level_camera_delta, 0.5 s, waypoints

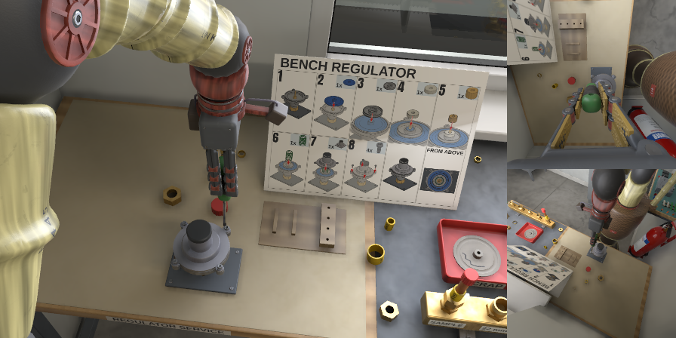R -42 697 527, 0 100 1, -9 1 -100, 30. Camera 950, 0 79 61, 100 -1 0

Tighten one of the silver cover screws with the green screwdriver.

R499499500500461499491
